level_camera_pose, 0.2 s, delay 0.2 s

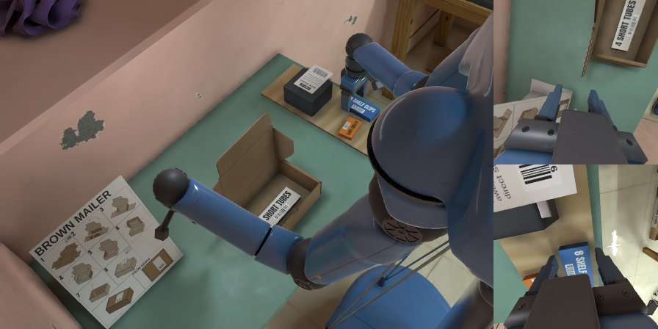R 231 1160 1059, 0 100 0, 68 0 73, 73. L -237 1001 579, -1 96 28, 77 19 -60, 52. Base. Camera 1195, -8 81 58, 99 10 0
R558790515500600500568500573073 L441750395499596528577519440052 B500500500

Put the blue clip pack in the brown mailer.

R558793514500600500568500573073
